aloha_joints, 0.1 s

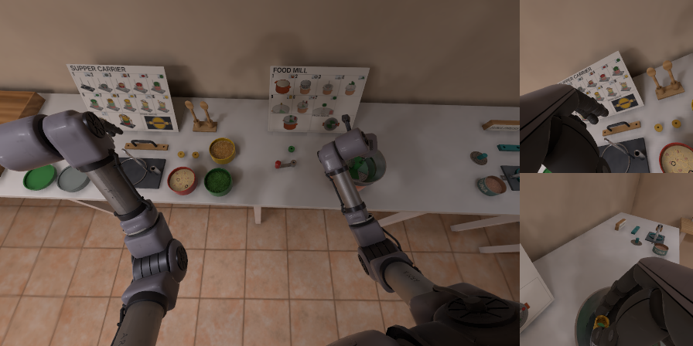R joints 8 17 100 -25 -93 107, 480 -488 226, 42 -10 -90, -24 -97 0, 10, tips 15 34 124, 21 59 126, 5 58 125, -12 43 56, -28 40 51. L joints 42 -6 102 -7 -107 -1, 602 236 412, 0 0 -100, -100 0 0, 96, tips 15 12 123, 26 -105 124, 5 -106 125, -16 -106 122, -40 -102 103. Torso joints 731. Base. Camera 216 -20 880, 38 -14 -92, -35 -94 0
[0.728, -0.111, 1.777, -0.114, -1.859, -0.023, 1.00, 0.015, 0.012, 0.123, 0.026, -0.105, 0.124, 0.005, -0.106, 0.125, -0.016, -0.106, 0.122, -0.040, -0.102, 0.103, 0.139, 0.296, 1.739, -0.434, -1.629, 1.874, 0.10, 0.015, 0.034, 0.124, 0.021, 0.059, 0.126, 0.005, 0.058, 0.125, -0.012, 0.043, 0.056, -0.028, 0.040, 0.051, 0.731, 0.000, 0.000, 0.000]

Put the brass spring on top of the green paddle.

[0.728, -0.111, 1.777, -0.116, -1.858, -0.024, 1.00, 0.015, 0.012, 0.123, 0.026, -0.105, 0.124, 0.005, -0.106, 0.125, -0.016, -0.106, 0.122, -0.040, -0.102, 0.103, 0.003, 0.476, 1.875, -0.253, -1.653, 1.928, 0.00, 0.017, 0.044, 0.121, 0.020, 0.052, 0.124, 0.005, 0.055, 0.124, -0.012, 0.044, 0.056, -0.028, 0.041, 0.051, 0.731, 0.000, 0.000, 0.000]
